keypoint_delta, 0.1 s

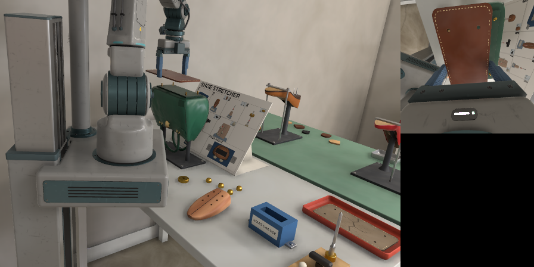R -84 219 1292, 0 100 0, 77 0 63, 99. Base. Camera 555, 3 32 95, 100 -9 0

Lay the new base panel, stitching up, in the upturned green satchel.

R544517507509501506495500492 B500500500
